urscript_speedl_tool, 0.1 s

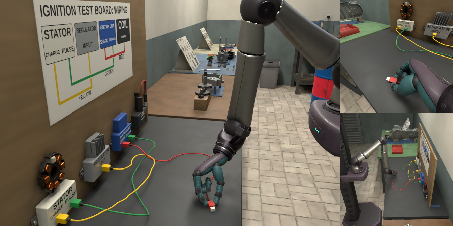R 111 502 719, 9 81 -58, -99 0 -14, 3, tips 16 33 123, 16 60 124, 6 43 69, -10 40 61, -21 39 56. Base. Camera 515, 0 32 95, 100 0 0

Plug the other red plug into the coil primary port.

speedl(in_tool([0.024, 0.000, -0.034, 0.00, 0.00, 0.00]), a=5)
rq_move(255)
set_thumb([0.000, 0.000, 0.000])
set_index([0.000, 0.000, 0.000])
set_middle([0.000, 0.001, -0.014])
set_ring([0.001, 0.000, -0.014])
set_little([0.000, 0.000, 0.000])
set_base([0.000, 0.000, 0.00])
